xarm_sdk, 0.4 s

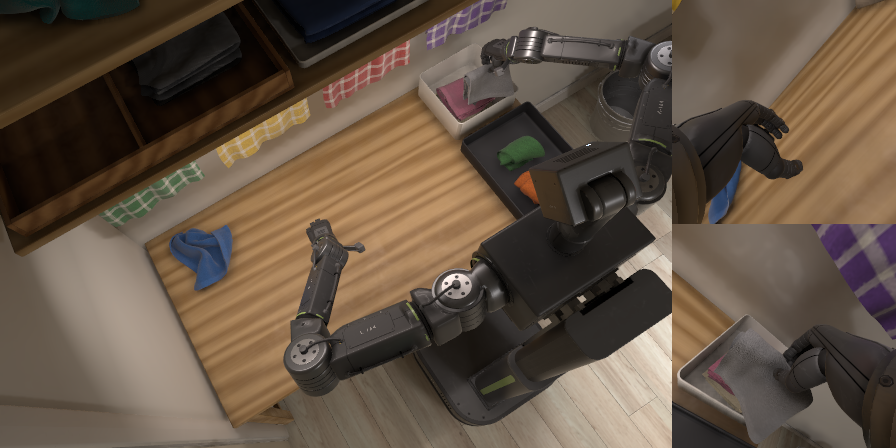R 586 -293 1038, 0 0 -100, 100 0 0, 5, tips 13 34 102, 14 52 105, 3 51 105, -11 48 103, -23 47 92. L 440 329 938, 7 -2 -100, -98 21 -7, 41, tips 12 -13 104, 18 -67 105, 3 -67 105, -11 -68 103, -24 -69 92. Base. Camera -59 452 2288, 36 -11 -93, -52 -85 -10
right.set_servo_cartesian([585.8, -293.4, 1037.8, 179.8, 0.1, 89.8])
right.set_gripper_position(53)
right.move_thumb(13.1, 34.2, 102.3)
right.move_index(13.7, 52.2, 105.2)
right.move_middle(2.7, 51.5, 105.1)
right.move_ring(-11.0, 48.4, 103.3)
right.move_little(-23.5, 47.4, 91.7)
left.set_servo_cartesian([440.3, 329.3, 937.9, -176.0, -0.1, -101.9])
left.set_gripper_position(437)
left.move_thumb(12.5, -12.6, 104.2)
left.move_index(17.8, -66.7, 105.0)
left.move_middle(3.5, -66.6, 105.2)
left.move_ring(-10.7, -67.5, 102.6)
left.move_little(-23.6, -68.5, 92.1)
base.move(0.0, 0.0, 0.0)

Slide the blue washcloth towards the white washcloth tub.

right.set_servo_cartesian([572.5, -292.7, 1039.9, 180.1, 0.0, 89.8])
right.set_gripper_position(4)
right.move_thumb(17.0, 59.7, 88.0)
right.move_index(16.4, 32.7, 97.4)
right.move_middle(3.8, 42.8, 101.8)
right.move_ring(-10.8, 46.4, 102.3)
right.move_little(-23.5, 47.3, 91.7)
left.set_servo_cartesian([440.5, 329.6, 937.7, -175.9, -0.1, -101.9])
left.set_gripper_position(438)
left.move_thumb(12.6, -12.3, 104.2)
left.move_index(17.7, -67.0, 105.0)
left.move_middle(3.4, -66.7, 105.2)
left.move_ring(-10.7, -67.3, 102.6)
